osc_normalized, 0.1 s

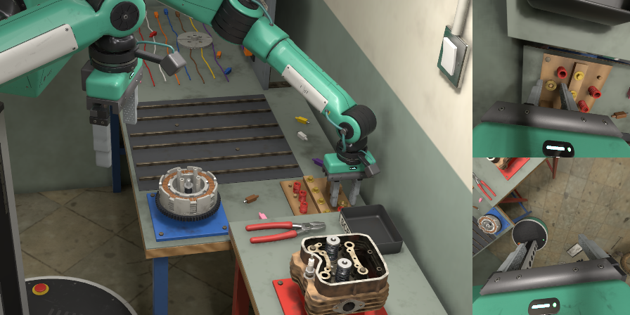R 394 -424 502, 0 0 -100, 0 -100 0, 110. L 739 157 28, 0 -1 -100, -91 -41 1, 36. Base. Camera 728 -1354 1138, -14 82 -56, 98 20 5

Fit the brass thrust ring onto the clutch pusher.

[0.000, 0.000, 0.000, 0.000, 0.000, 0.000, -1.00, 0.000, 0.000, 0.000, 0.000, 0.000, 0.000, 0.34, 0.000, 0.000, 0.000]
